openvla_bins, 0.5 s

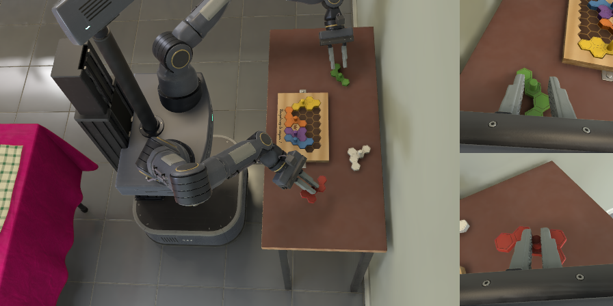R 254 106 1638, 77 58 27, -49 81 -32, 11. L 376 -304 1847, 13 98 15, -99 12 9, 30. Base. Camera 2386, -13 -43 -89

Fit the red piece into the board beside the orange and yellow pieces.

129 96 144 119 98 63 0 130 127 130 127 128 129 69 128 128 128
